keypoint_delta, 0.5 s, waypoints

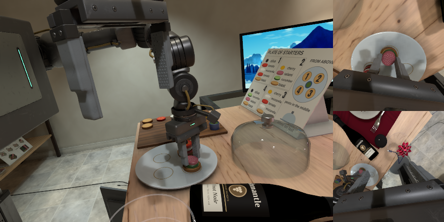R -44 43 236, 0 100 0, -61 0 -80, 110. L 23 307 511, 0 100 0, -78 0 -62, 36. Base. Camera 349, -5 30 95, 99 15 0

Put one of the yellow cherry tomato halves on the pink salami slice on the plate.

R500500500 L500501500486499489512499510 B500500500
